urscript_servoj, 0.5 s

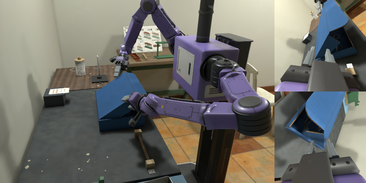R joints 149 5 -32 125 -126 76 -78, 435 -291 144, 37 66 -66, 38 54 75, 39. L joints 87 79 74 133 -42 -17 -114, 430 90 163, 34 -88 -35, -62 8 -78, 38. Torso joints 713. Base. Camera 560 968 626, -18 -89 -42, -98 19 0
servoj([2.6020, 0.0888, -0.5619, 2.1773, -2.1989, 1.3307, -1.3675]) # right
rq_move(150) # right
servoj([1.5225, 1.3741, 1.3000, 2.3230, -0.7261, -0.2953, -1.9817]) # left
rq_move(152) # left
set_torso([0.713])
set_base([0.000, 0.000, 0.0000])

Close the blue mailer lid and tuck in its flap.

servoj([2.6007, 0.0882, -0.5620, 2.1763, -2.1996, 1.3299, -1.3665]) # right
servoj([2.0516, 1.1372, 1.1533, 2.2567, -0.8776, -0.7400, -0.9263]) # left
set_base([0.000, 0.000, -0.0001])
